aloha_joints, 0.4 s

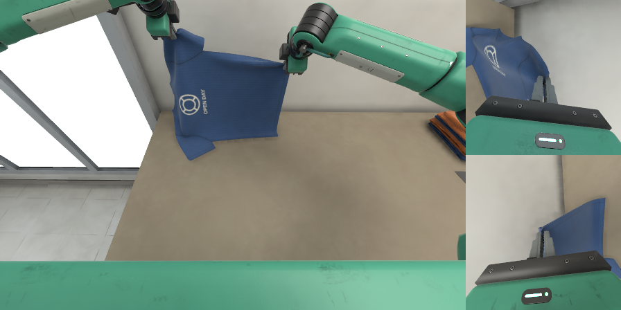R joints 93 39 -84 98 -125 75 -27, 748 -180 1101, 69 0 -72, -72 1 -69, 5. L joints 109 37 -93 92 68 -74 -31, 754 179 1192, 69 0 -72, 72 -1 69, 4. Torso joints 624. Base. Head 0 52. Camera 132 0 1407, 61 0 -79, 0 -100 0
[1.898, 0.640, -1.619, 1.612, 1.190, -1.284, -0.541, 0.04, 1.624, 0.676, -1.462, 1.707, -2.182, 1.315, -0.479, 0.04, 0.624, 0.000, 0.000, 0.000, -0.001, 0.907]

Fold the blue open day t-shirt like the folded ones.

[1.981, 0.629, -1.605, 1.584, 1.211, -1.300, -0.566, 0.05, 1.707, 0.676, -1.445, 1.708, -2.167, 1.337, -0.490, 0.06, 0.623, 0.000, 0.000, 0.000, -0.001, 0.907]
